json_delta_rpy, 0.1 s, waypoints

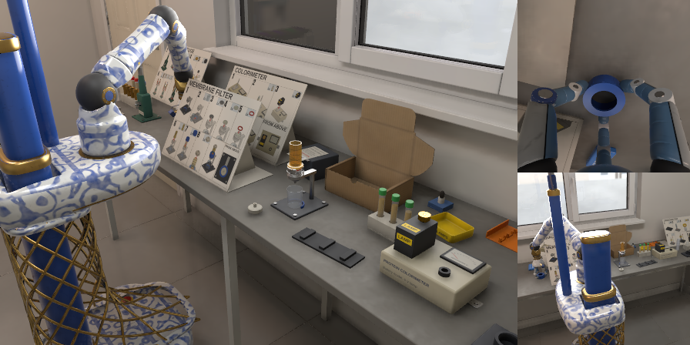R 494 289 21, 1 -1 -100, 17 99 -1, 53, tips 0 -34 146, 30 17 146, -30 17 146. Base. Camera -352 -1303 689, 54 72 -43, 79 -61 -3

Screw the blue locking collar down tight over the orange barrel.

{"arm": {"position": {"x": 10.1, "y": 13.7, "z": 60.8}, "rotation": {"roll": 0.4, "pitch": 0.3, "yaw": -0.5}, "grip": 0.27, "thumb": {"thumb_x": 0.0, "thumb_y": 20.5, "thumb_z": -7.6}, "index": {"index_x": -27.1, "index_y": -15.4, "index_z": -12.6}, "middle": {"middle_x": 25.8, "middle_y": -14.8, "middle_z": -11.9}}, "base": {"forward": 0.2, "left": 0.1, "turn_left": 0.1}}
